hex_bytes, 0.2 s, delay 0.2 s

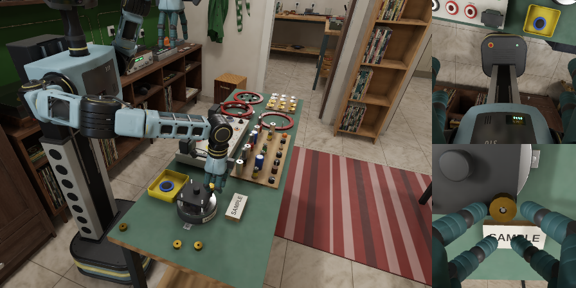R 17 577 609, 0 100 0, 32 0 95, 29, tips 18 -23 131, 19 23 131, -19 14 129, -19 -14 129. L -130 170 852, 0 100 0, -19 0 -98, 112, tips 19 66 131, 19 -66 131, -19 -66 131, -19 66 131. Base. Camera 680, 2 56 83, 100 -3 0

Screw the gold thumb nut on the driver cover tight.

7FC8077FC8018057B1F157FA7BF81F80086B83680086E832800792832800800800800800800000800800800800800800800800800800800800800800800
